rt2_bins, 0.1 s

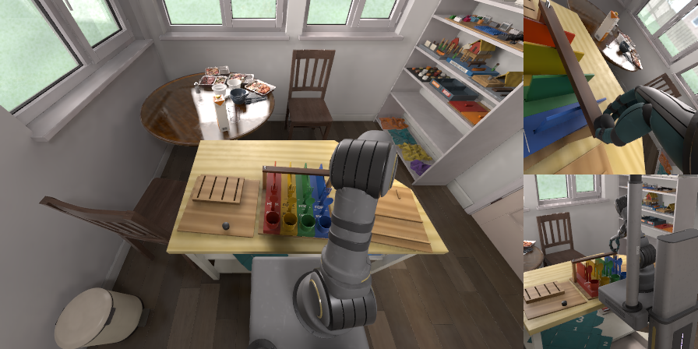R 500 -141 173, 0 1 -100, 93 37 0, 21, tips 13 21 105, 18 55 105, 3 55 105. Base. Head 0 52. Camera 15 158 751, 62 0 -78, 0 -100 0

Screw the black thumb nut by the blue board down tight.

0 128 128 128 128 128 89 236 128 128 128 128 128 128 128 128 128 128 128 128 128 128
